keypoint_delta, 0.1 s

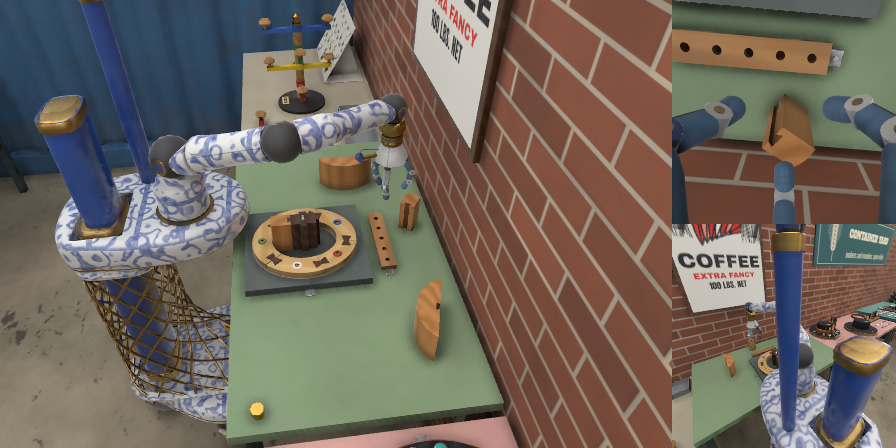R 141 904 1167, 2 100 -3, 31 2 95, 66, tips 0 -41 146, 35 21 146, -35 21 146. Base. Camera 1068, -1 67 74, 100 2 0

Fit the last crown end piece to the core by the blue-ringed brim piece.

R533503509533500494478499512t500500500i500500500m500500500 B500500500
